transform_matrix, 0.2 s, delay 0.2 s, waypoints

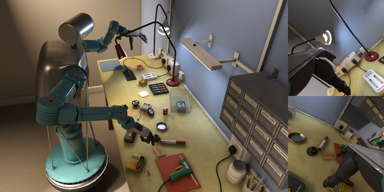R 393 -513 75, 8 13 -99, 84 -54 0, 60, tips 15 -5 124, 15 98 125, 6 43 74. L 572 249 254, 39 0 -92, -92 0 -39, 96, tips 15 12 123, 21 -106 124, 4 -106 125. Camera 177 -1290 910, 22 79 -57, 96 -27 0
right matrix: 0.533 0.842 0.083 0.393 0.832 -0.539 0.127 -0.513 0.152 0.001 -0.988 0.075; gripper: 0.060; thumb: 0.015 -0.005 0.124; index: 0.015 0.098 0.125; middle: 0.006 0.043 0.074
left matrix: -0.004 -0.922 0.386 0.572 -1.000 0.003 -0.003 0.249 0.001 -0.386 -0.922 0.254; gripper: 0.096; thumb: 0.015 0.012 0.123; index: 0.021 -0.106 0.124; middle: 0.004 -0.106 0.125

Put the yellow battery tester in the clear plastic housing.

right matrix: 0.570 0.816 0.097 0.339 0.803 -0.579 0.144 -0.559 0.173 -0.004 -0.985 0.071; middle: 0.006 0.044 0.073
left matrix: -0.003 -0.924 0.383 0.572 -1.000 0.004 0.001 0.249 -0.003 -0.383 -0.924 0.255
